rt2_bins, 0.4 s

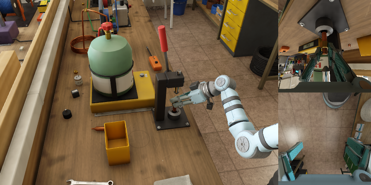R 553 -212 226, 0 0 -100, 0 100 0, 120. L 478 460 110, 43 63 -64, -81 59 4, 21. Camera -258 717 804, 76 -9 -65, -14 -99 -2

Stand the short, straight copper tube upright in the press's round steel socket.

0 128 128 128 128 128 128 0 128 128 120 128 128 128 255
